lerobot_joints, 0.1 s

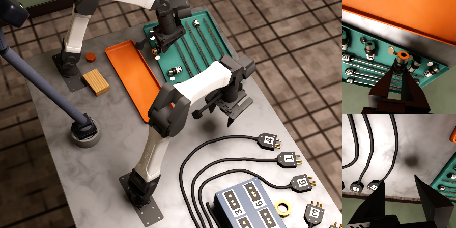R joints 14 21 80 71 90 -2, 404 -218 936, 13 2 -99, -28 96 -1, 75. L joints 19 19 94 56 95 21, 400 179 886, 21 2 -98, -4 100 1, 22. Camera -216 -974 2376, 28 49 -83, 88 -48 1
{"right_j1.pos": 13.9, "right_j2.pos": 20.6, "right_j3.pos": 80.4, "right_j4.pos": 71.4, "right_j5.pos": 90.5, "right_j6.pos": -2.2, "right_grip.pos": 100, "left_j1.pos": 19.5, "left_j2.pos": 18.9, "left_j3.pos": 94.0, "left_j4.pos": 56.2, "left_j5.pos": 95.2, "left_j6.pos": 21.3, "left_grip.pos": 30}

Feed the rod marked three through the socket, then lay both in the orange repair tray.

{"right_j1.pos": 19.7, "right_j2.pos": 20.4, "right_j3.pos": 81.8, "right_j4.pos": 67.0, "right_j5.pos": 91.2, "right_j6.pos": -3.9, "right_grip.pos": 51, "left_j1.pos": 19.0, "left_j2.pos": 12.6, "left_j3.pos": 100.7, "left_j4.pos": 56.2, "left_j5.pos": 97.1, "left_j6.pos": 28.7, "left_grip.pos": 16}
